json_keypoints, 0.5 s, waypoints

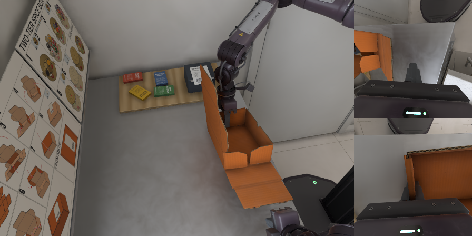R 495 -232 881, 0 29 -96, 1 96 29, 9. L 494 171 938, -1 -58 -82, 0 82 -58, 0. Base. Camera 748 373 1653, -7 -65 -75, -99 16 -5
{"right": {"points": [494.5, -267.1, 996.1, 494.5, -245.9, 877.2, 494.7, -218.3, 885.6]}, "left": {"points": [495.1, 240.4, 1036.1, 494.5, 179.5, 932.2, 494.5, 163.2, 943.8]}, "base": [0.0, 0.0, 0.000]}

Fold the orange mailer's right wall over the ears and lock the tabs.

{"right": {"points": [494.7, -267.6, 995.9, 494.9, -242.0, 878.3, 495.1, -222.8, 884.1]}, "left": {"points": [494.3, 199.8, 1045.3, 493.9, 139.6, 941.0, 493.8, 122.9, 952.6]}, "base": [0.4, 0.3, 0.000]}
